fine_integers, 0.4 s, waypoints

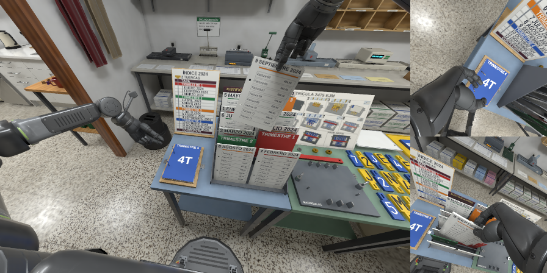R 528 -141 462, -21 21 -96, 96 -13 -24, 0, tips 14 40 124, 23 53 126, 6 54 125, -10 42 56, -22 41 51. L 459 269 160, -12 -88 -45, -39 -38 84, 33, tips 15 -23 125, 24 -71 125, 7 -71 125, -10 -40 66, -22 -39 59. Base. Head 8 45. Camera 74 13 600, 70 10 -71, 14 -99 0
52841,-14104,46204,-21578,-18499,310,0,1417,3989,12395,2312,5312,12559,627,5380,12498,-994,4199,5623,-2177,4141,5108,45948,26939,15983,19864,-4850,1264,3311,1450,-2293,12464,2363,-7088,12516,654,-7119,12531,-979,-4002,6604,-2169,-3937,5920,0,0,0,1406,7861

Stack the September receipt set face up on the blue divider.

48224,-1462,38714,-20070,-15243,1499,0,1654,6080,11500,2075,4236,12045,518,4521,11993,-1041,4149,5684,-2109,4058,5173,45945,21888,24501,16985,-9038,2476,3370,1466,-2300,12466,2360,-7027,12519,650,-7142,12590,-979,-4003,6646,-2087,-3862,5989,-12,17,1,1402,7861
